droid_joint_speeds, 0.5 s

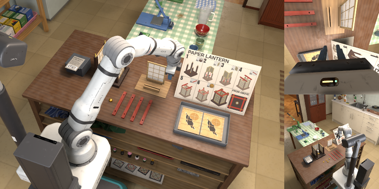R joints 31 30 91 8 49 54, 594 -291 210, 20 1 -98, 98 0 20, 30. Torso joints 490. Base. Camera -476 -407 1282, 63 16 -76, 31 -95 6

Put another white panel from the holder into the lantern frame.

[-0.41, 0.37, -0.79, -0.23, 0.70, 0.57, 0.73, 0.000, 0.000, 0.000, 0.000]
